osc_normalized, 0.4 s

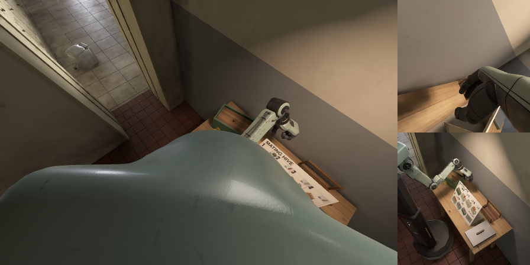R 499 -366 254, -8 -3 -100, 1 -100 3, 35, tips 19 29 149, 31 84 150, 8 83 150, -13 48 80. Base. Camera 87 14 966, 39 10 -91, 25 -97 0

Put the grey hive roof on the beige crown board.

[-0.272, -0.545, 0.075, 0.002, -0.072, -0.092, 0.51, 0.000, 0.029, 0.000, 0.000, -0.006, 0.000, -0.001, -0.020, 0.000, 0.000, 0.000, 0.006, 0.000, 0.000, 0.000]
